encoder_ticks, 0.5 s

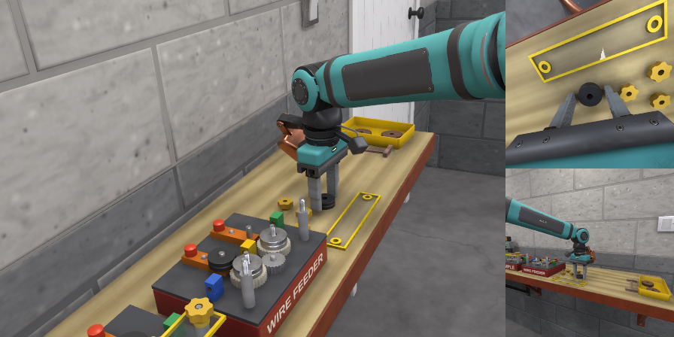R joints 35 -12 118 0 74 -23, 441 -270 896, 0 0 -100, 20 98 0, 53. Camera 177 509 1350, 43 -80 -42, -90 -43 -9
2449,1916,3389,2045,2886,1782,53

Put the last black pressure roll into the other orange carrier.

2448,1916,3390,2045,2886,1784,1
